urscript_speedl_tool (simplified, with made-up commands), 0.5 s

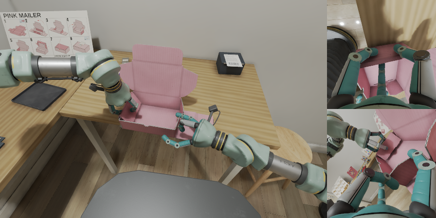R 29 449 341, -88 3 48, 10 99 11, 90, tips 0 28 100, 57 41 148, -52 30 146. L -153 481 432, 6 97 23, -26 -21 94, 39, tips 0 40 147, 16 -8 148, -22 -12 147. Base. Head 8 48. Camera 1338, 0 75 67, 100 0 0

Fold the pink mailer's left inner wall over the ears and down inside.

right: speedl(in_tool([0.000, 0.000, 0.000, 0.00, 0.00, 0.00]), a=5)
right: rq_move(94)
right: set_thumb([0.000, 0.000, 0.004])
right: set_index([0.000, 0.000, 0.000])
right: set_middle([0.000, 0.000, 0.000])
left: speedl(in_tool([-0.001, 0.005, 0.004, 0.32, 0.17, -0.03]), a=5)
left: rq_move(204)
left: set_thumb([0.000, -0.023, 0.000])
left: set_index([0.014, -0.008, -0.001])
left: set_middle([0.001, -0.001, 0.000])
set_base([0.000, 0.000, 0.000])
set_head([0.00, 0.00])
